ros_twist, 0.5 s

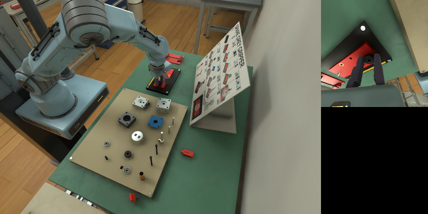R 445 275 18, -1 0 -100, -40 -92 0, 24. Base. Camera 712 -303 602, -26 58 -77, 92 38 -2

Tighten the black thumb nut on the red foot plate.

twist: {linear: {x: -0.013, y: 0.018, z: 0.000}, angular: {x: 0.00, y: 0.01, z: -1.94}}
gripper: {position: 0.000}
cmd_vel: {linear: {x: 0.000, y: 0.000}, angular: {z: 0.000}}
